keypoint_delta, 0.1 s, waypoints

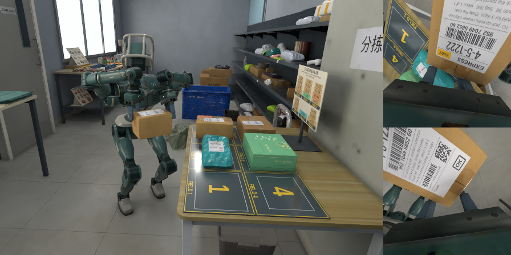R -274 372 1185, -4 100 1, -30 0 -95, 54. L -92 379 1210, 21 93 -30, -44 37 82, 43. Base. Camera 1307, 1 34 94, 100 -3 0

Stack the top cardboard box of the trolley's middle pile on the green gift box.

R505499504498499496504500503 L493499499500501500500501500 B588459617
